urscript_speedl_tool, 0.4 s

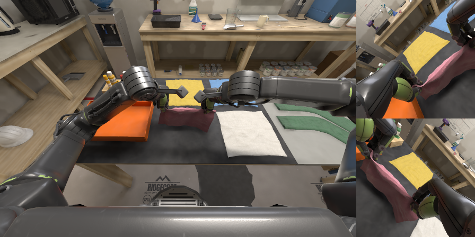R 115 376 335, -1 100 0, -24 0 97, 0, tips 17 41 122, 21 55 125, 4 53 124, -12 50 122, -27 81 109. L -58 369 346, 0 100 2, -18 2 -98, 0, tips 15 -35 124, 24 -45 124, 4 -45 125, -12 -47 122, -27 -49 109. Base. Head 0 52. Camera 494, 0 79 61, 100 0 0

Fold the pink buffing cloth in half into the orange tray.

speedl(in_tool([-0.016, 0.065, -0.066, 0.00, 0.00, 0.00]), a=5) # right
rq_move(255) # right
set_thumb([-0.001, 0.003, 0.001]) # right
set_index([0.000, -0.003, -0.001]) # right
set_middle([-0.001, -0.005, -0.001]) # right
set_ring([0.000, -0.002, 0.000]) # right
set_little([0.000, 0.000, 0.000]) # right
speedl(in_tool([-0.011, -0.061, -0.057, 0.00, 0.00, 0.00]), a=5) # left
rq_move(254) # left
set_thumb([0.000, 0.000, 0.000]) # left
set_index([0.000, 0.000, 0.000]) # left
set_middle([0.000, 0.000, 0.000]) # left
set_ring([0.000, 0.000, 0.000]) # left
set_little([0.000, 0.000, 0.000]) # left
set_base([0.000, 0.000, 0.000])
set_head([0.00, 0.00])
